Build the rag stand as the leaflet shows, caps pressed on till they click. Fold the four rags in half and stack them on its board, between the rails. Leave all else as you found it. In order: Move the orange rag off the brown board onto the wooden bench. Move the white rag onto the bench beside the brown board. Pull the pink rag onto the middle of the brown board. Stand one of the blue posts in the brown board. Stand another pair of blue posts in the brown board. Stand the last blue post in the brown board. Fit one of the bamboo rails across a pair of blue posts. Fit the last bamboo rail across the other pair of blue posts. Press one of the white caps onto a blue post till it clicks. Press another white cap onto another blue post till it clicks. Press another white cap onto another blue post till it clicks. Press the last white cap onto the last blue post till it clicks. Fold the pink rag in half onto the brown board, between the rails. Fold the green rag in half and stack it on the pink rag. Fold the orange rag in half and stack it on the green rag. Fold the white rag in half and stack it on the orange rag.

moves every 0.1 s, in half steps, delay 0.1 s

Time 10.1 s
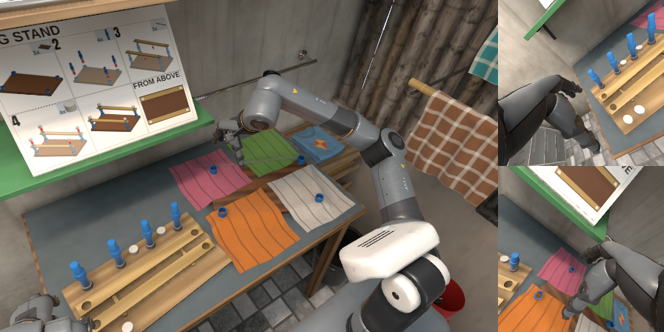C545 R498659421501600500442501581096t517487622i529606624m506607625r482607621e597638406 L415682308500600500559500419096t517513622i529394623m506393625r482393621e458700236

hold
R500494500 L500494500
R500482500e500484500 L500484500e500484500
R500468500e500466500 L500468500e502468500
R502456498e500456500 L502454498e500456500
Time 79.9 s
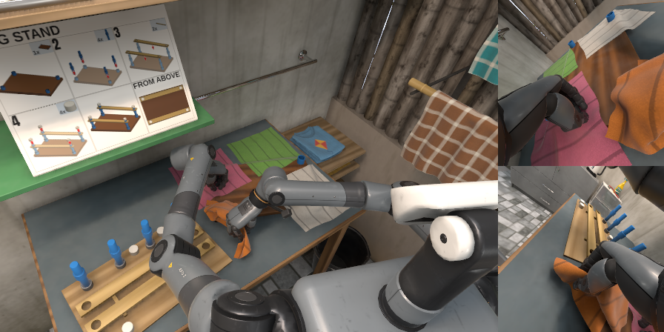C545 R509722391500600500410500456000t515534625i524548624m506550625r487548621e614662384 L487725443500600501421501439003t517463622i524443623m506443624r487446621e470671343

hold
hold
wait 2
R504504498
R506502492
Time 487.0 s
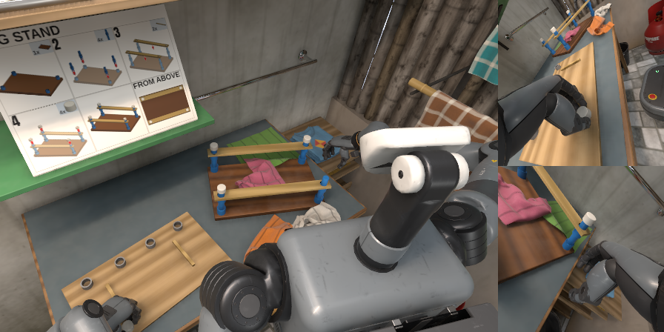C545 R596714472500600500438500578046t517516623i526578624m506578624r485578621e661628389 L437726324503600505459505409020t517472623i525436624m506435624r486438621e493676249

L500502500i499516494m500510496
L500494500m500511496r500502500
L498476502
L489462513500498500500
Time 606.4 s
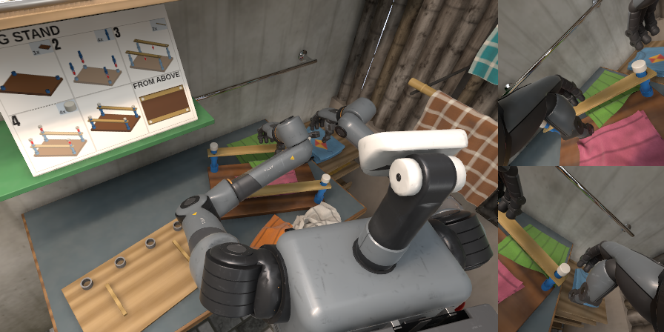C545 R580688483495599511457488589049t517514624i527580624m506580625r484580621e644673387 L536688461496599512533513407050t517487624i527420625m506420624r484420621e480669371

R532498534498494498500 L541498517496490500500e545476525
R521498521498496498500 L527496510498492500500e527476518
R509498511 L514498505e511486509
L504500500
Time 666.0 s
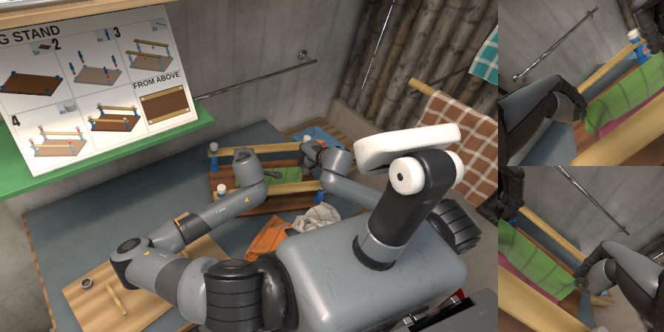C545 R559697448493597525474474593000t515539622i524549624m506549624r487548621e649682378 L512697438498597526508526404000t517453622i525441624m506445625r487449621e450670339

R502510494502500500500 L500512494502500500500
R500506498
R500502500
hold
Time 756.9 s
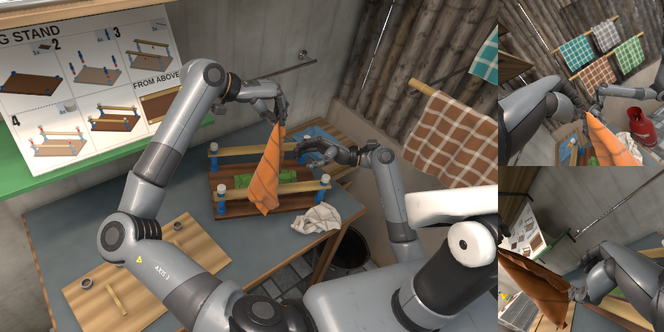C545 R552667425413521455454495589045t517516623i526577625m506577625r485577621e625699346 L527622410549587500417547469000t512455623i524449624m506447628r487452621e454636334

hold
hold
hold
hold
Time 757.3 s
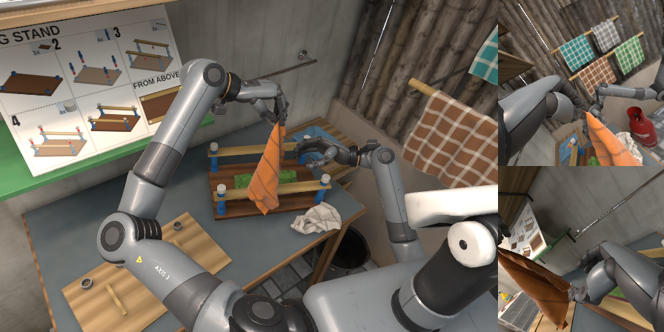C545 R552667425413521455454495589045t517516623i526577625m506577625r485577621e625699346 L527622410549587500417547469000t512455623i524449624m506447628r487452621e454636334

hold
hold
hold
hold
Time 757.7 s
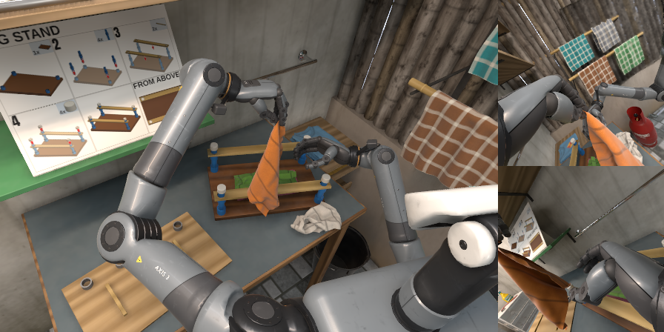C545 R552667425413521455454495589045t517516623i526577625m506577625r485577621e625699346 L527622410549587500417547469000t512455623i524449624m506447628r487452621e454636334

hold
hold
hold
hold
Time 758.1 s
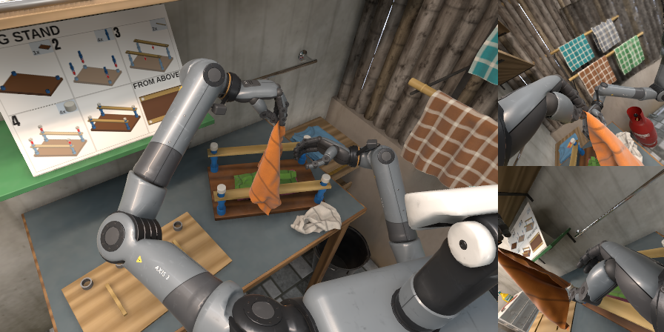C545 R552667425413521455454495589045t517516623i526577625m506577625r485577621e625699346 L527622410549587500417547469000t512455623i524449624m506447628r487452621e454636334

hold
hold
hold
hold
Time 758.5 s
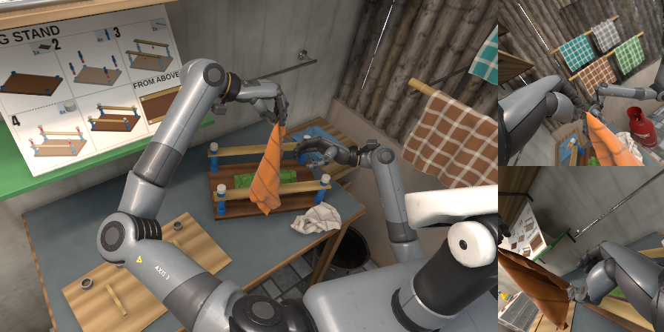C545 R552667425413521455454495589045t517516623i526577625m506577625r485577621e625699346 L527622410549587500417547469000t512455623i524449624m506447628r487452621e454636334

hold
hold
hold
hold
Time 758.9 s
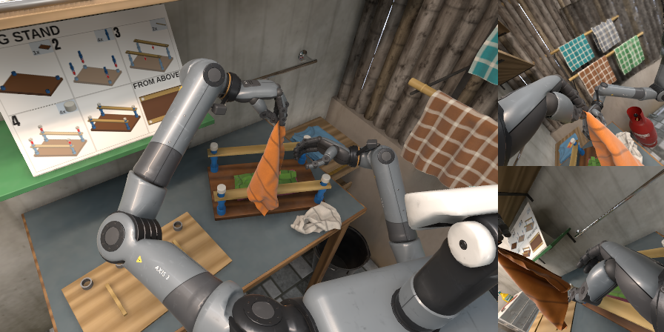C545 R552667425413521455454495589045t517516623i526577625m506577625r485577621e625699346 L527622410549587500417547469000t512455623i524449624m506447628r487452621e454636334

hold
R496500498500494500500 L500500496500506500500
R492500496502490500500 L501502490500512500500
R488500495502484498500 L503504486500516500500
R484502495502480498500 L503504482500522500500
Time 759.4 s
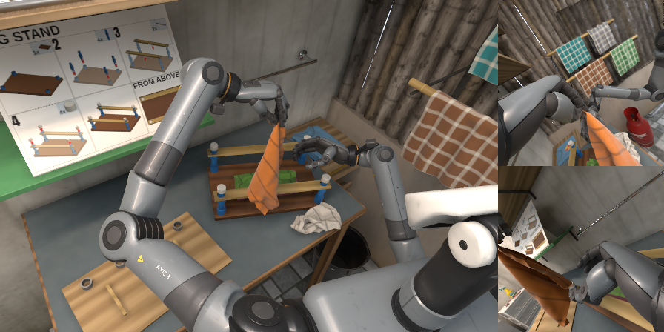C545 R551667424415521451449495586045t517516623i526577625m506577625r485577621e625698347 L527622409549587497416547474000t512455623i524449624m506447628r487452621e455636335

R484502495504478498500 L503504480500524500500
R484500493504476498500 L503504480498524500500
R482500493502476498500 L503504478498526500500
R482502493502478498500 L503506478500526500500
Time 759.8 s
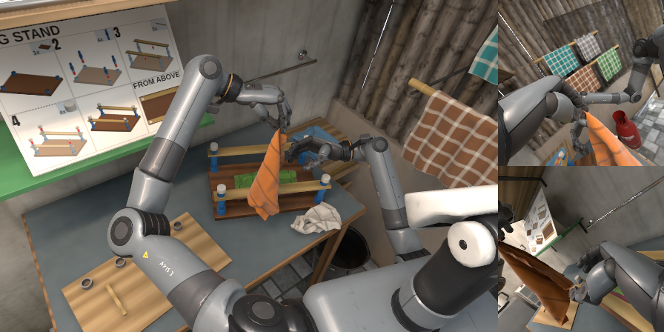C545 R548667422425523438435494576045t517516623i526577625m506577625r485577621e624695354 L527623404548587489412547489000t512455623i524450624m506446628r487452621e457637338

R482502493502478498500 L505506478500524500500e511496513
R482502493502478498500 L503504480500524500500
R482500493504476498500 L503504478500524502500
R482500493504476496500 L503504480498524502500
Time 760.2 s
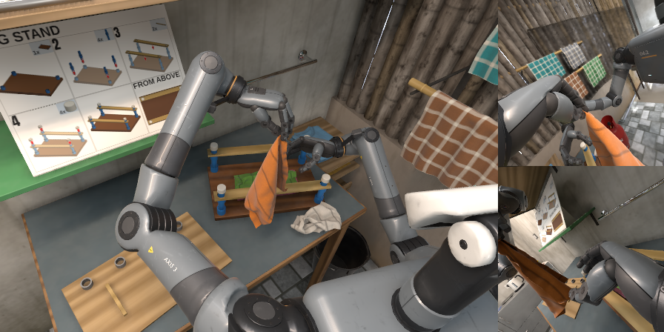C545 R545668420437525426423494563045t517516623i526577625m506577625r485577621e622690360 L528624399545587480412547506000t512455623i524450624m506446628r487452621e460637341

R482502493504478496500 L505504480498526500500
R482502493502478498500 L505506478500526500500
R482500493502478498500 L503506478500524500500
R483500491504478498500 L503504478500524500500
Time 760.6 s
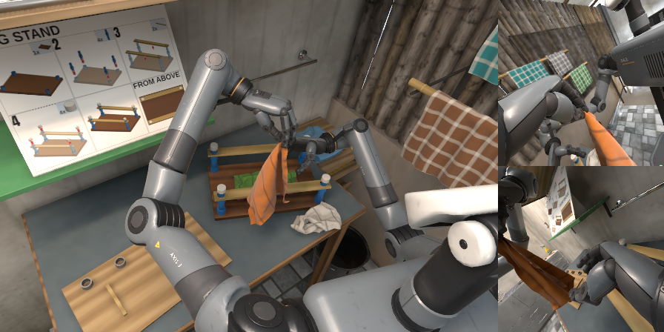C545 R541669419452528417413494549045t517516623i526577625m506577625r485577621e618685367 L529626394540587472415547522000t512455623i524450624m506446628r487452621e463638344

R483502491504480498500 L503504482500522500500
R484502493502482498500 L503502484500518500500
R490500495502486498500 L503502488498514502500
R492500496502492498500 L503502490498510502500
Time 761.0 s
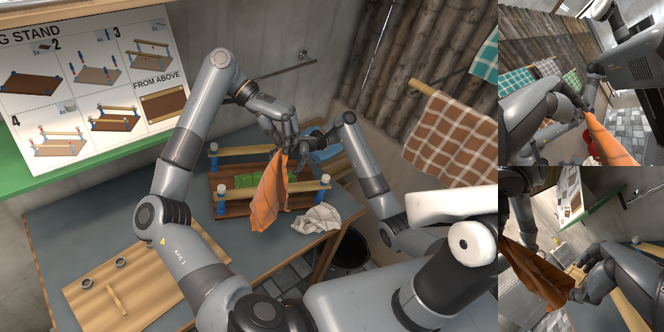C545 R538669417465530412407494535045t517516623i526577625m506577625r485577621e614680372 L529626391536587466419547535000t511455623i524451624m506446628r487452621e466638346

R496500498500496500500 L502502494500506500500
hold
hold
hold
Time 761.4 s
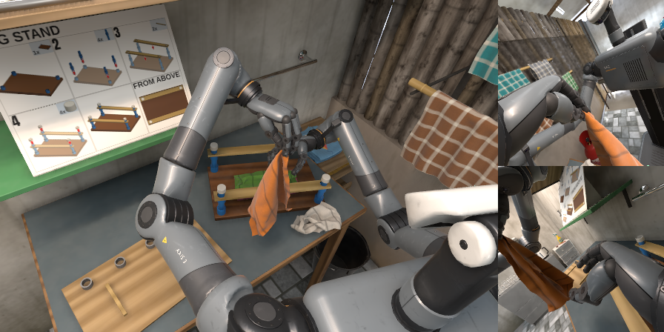C545 R538669417467531411406494533045t517516623i526577625m506577625r485577621e612678373 L530627390534587464420547538000t511455623i524451624m506446628r487452621e467638347

hold
hold
hold
hold
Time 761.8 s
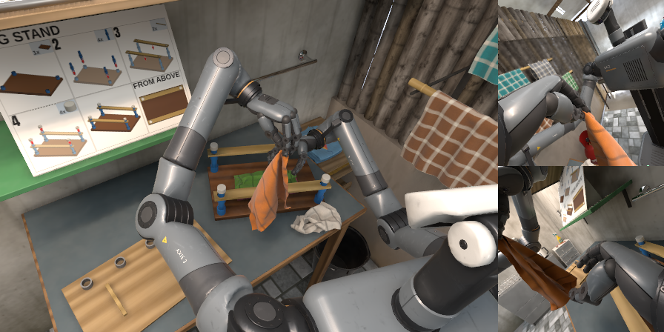C545 R538669417467531411406494533045t517516623i526577625m506577625r485577621e613678373 L530627390534587464420547538000t511455623i524451624m506446628r487452621e467638347

hold
hold
hold
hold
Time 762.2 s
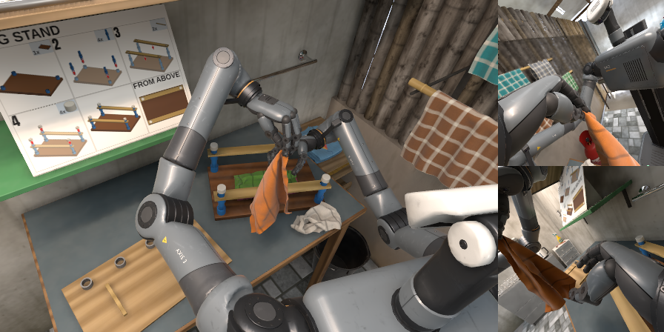C545 R538669417467531411406494533045t517516623i526577625m506577625r485577621e613678373 L530627390534587464420547538000t511455623i524451624m506446628r487452621e467638347

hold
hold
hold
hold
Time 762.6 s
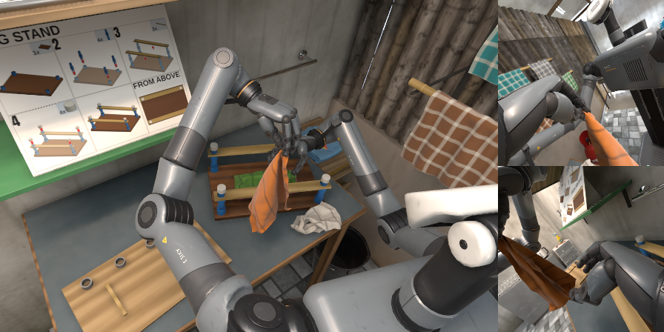C545 R538669417467531411406494533045t517516623i526577625m506577625r485577621e613678373 L530627390534587464420547538000t511455623i524451624m506446628r487452621e467638347

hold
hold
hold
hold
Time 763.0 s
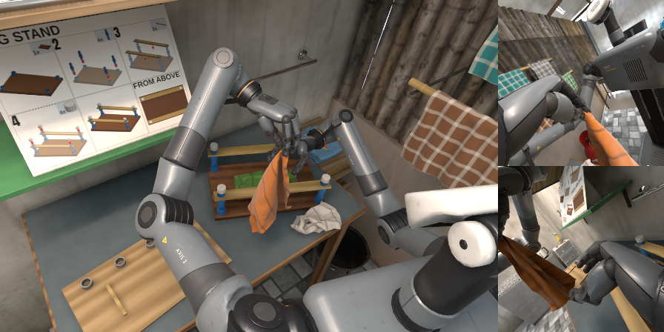C545 R538669417467531411406494533045t517516623i526577625m506577625r485577621e613678373 L530627390534587464420547538000t511455623i524451624m506446628r487452621e467638347

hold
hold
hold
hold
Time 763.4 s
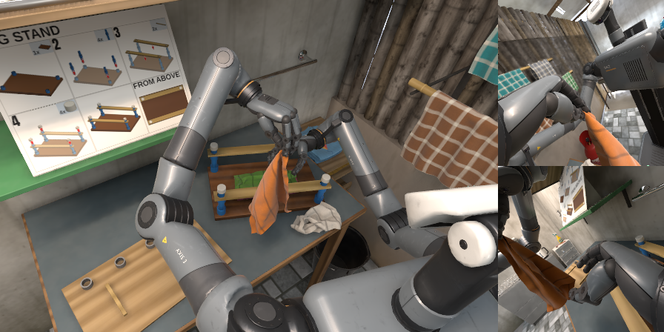C545 R538669417467531411406494533045t517516623i526577625m506577625r485577621e613678373 L530627390534587464420547538000t511455623i524451624m506446628r487452621e467638347

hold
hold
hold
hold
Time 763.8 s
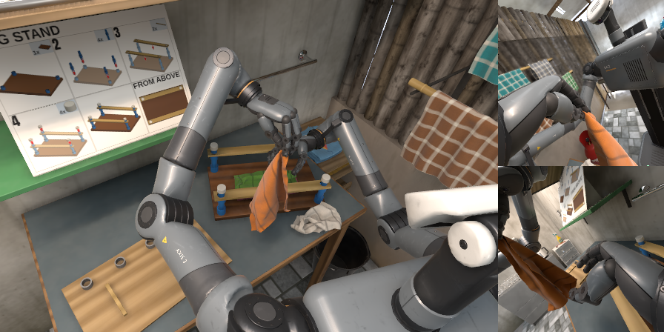C545 R538669417467531411406494533045t517516623i526577625m506577625r485577621e613678373 L530627390534587464420547538000t511455623i524451624m506446628r487452621e467638347

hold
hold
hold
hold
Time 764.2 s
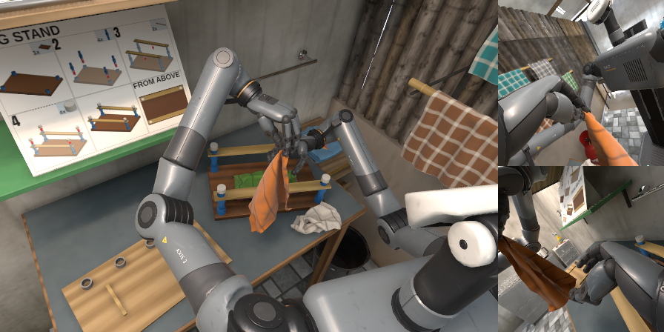C545 R538669417467531411406494533045t517516623i526577625m506577625r485577621e613678373 L530627390534587464420547538000t511455623i524451624m506446628r487452621e467638347

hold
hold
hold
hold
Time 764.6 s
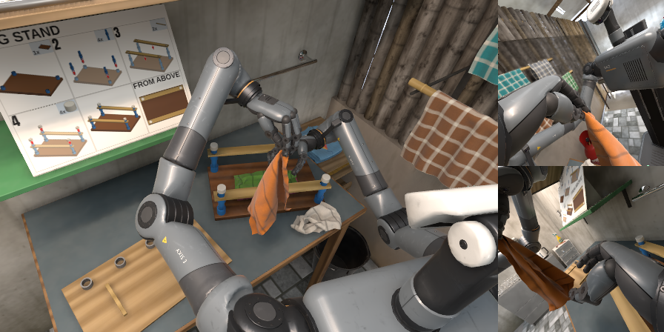C545 R538669417467531411406494533045t517516623i526577625m506577625r485577621e613678373 L530627390534587464420547538000t511455623i524451624m506446628r487452621e467638347

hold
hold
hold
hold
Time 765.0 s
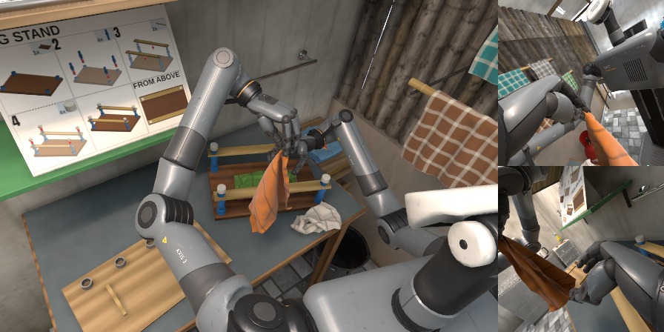C545 R538669417467531411406494533045t517516623i526577625m506577625r485577621e613678373 L530627390534587464420547538000t511455623i524451624m506446628r487452621e467638347

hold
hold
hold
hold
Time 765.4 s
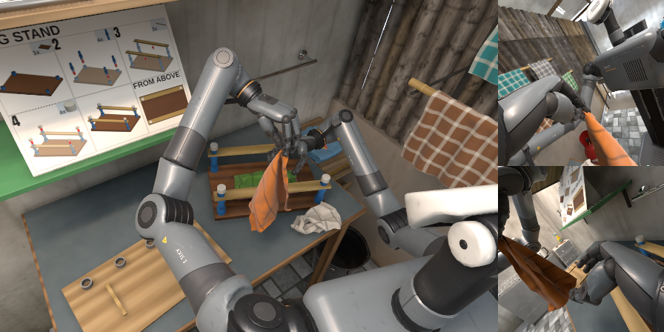C545 R538669417467531411406494533045t517516623i526577625m506577625r485577621e613678373 L530627390534587464420547538000t511455623i524451624m506446628r487452621e467638347

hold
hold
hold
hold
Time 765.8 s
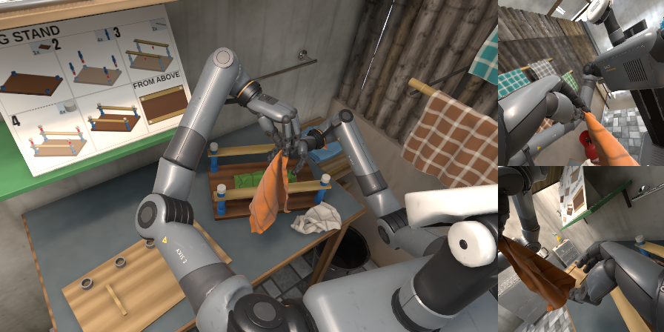C545 R538669417467531411406494533045t517516623i526577625m506577625r485577621e613678373 L530627390534587464420547538000t511455623i524451624m506446628r487452621e467638347

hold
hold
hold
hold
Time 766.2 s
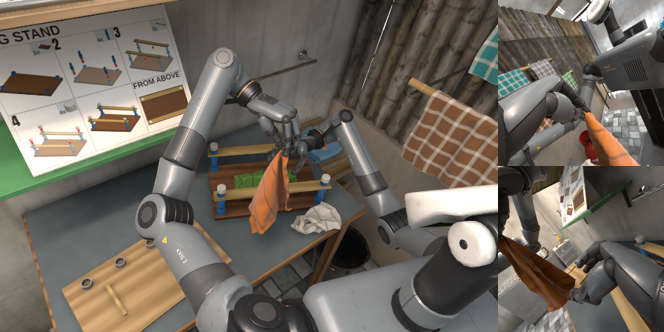C545 R538669417467531411406494533045t517516623i526577625m506577625r485577621e613678373 L530627390534587464420547538000t511455623i524451624m506446628r487452621e467638347

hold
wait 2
Rt500501500i500499500m500499500
R498500494t500505500i500495500m500495500r500495500
R499500486t500505500m500495500
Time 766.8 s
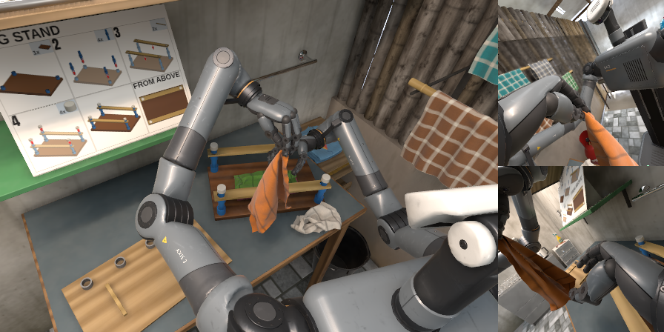C545 R538669417467531411406494533044t517516623i526577625m506577625r485577621e613678373 L530627390534587464420547538000t511455623i524451624m506446628r487452621e467638347

R497502478t500505500i500495500m500495500r500495500
R496504474t500504500i499495500m500495500r500496500
R496504472t500503500r500496500
R496504472t500501500i500499500m500499500
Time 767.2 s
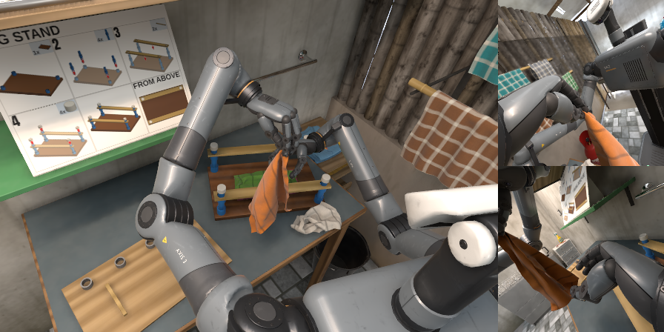C545 R537670412467531411406494533032t517522623i526571625m506570625r485571621e613681370 L530627390534587464420547538000t511455623i524451624m506446628r487452621e467638347

R494504472t500506499i500496499m500498499e515516485
R492506471t500501500i500499500m500499500e523510491
R492506473t500504500i500497500m500498500e519510489
R492508473t501509498i500494499m500497499
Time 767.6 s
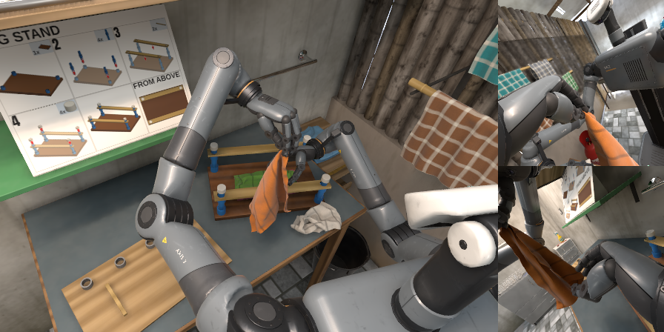C545 R536671405467531411406494533025t517526623i525567625m506568624r486568621e617685367 L530627390534587464420547538000t511455623i524451624m506446628r487452621e467638347

R492508475t500499500i500501500m500501500
R493506480
R495504486m500502501
R497502490
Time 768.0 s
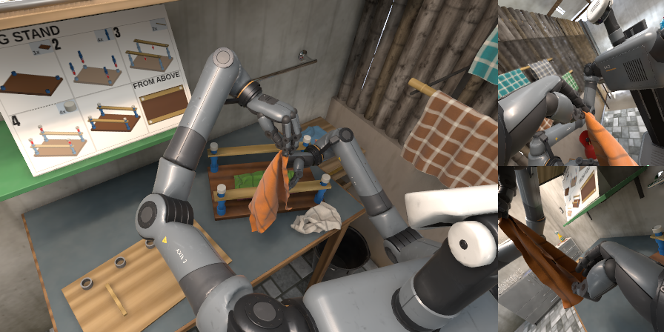C545 R534672401467531411406494533023t517527623i525567624m506568624r486568621e618687364 L530627390534587464420547538000t511455623i524451624m506446628r487452621e467638347

hold
hold
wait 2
Rt500505500i500495500m500495500r500496500
R500500498
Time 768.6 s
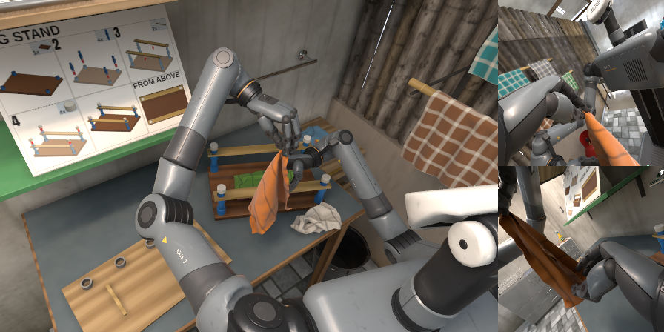C545 R534673400467531411406494533026t517525623i525568625m506568625r486568621e618688363 L530627390534587464420547538000t511455623i524451624m506446628r487452621e467638347

Ri500495500m500494500r500496500
Rt500503500i500495500m500494500r500496500
Rt500503500i500495500m500494500r500496500
Ri500495500m500494500r500496500
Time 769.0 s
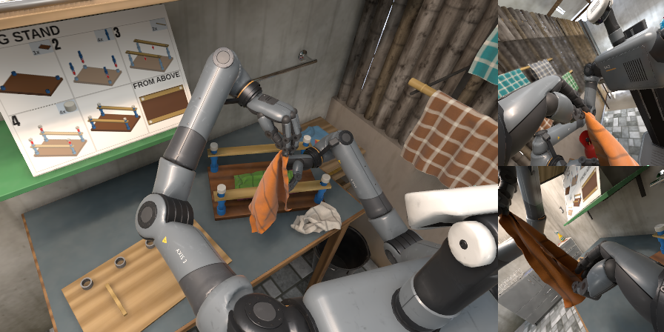C545 R534673399467531411406494533014t517531623i525561625m506560625r486562621e618688363 L530627390534587464420547538000t511455623i524451624m506446628r487452621e467638347

Rt500503501i500495500m500494500r500496500
Rt500503501i499495500m500494500r500496500
Rt500505500i499494500m500494500r500496500
Rt500507500i499494500m500494500r500496500
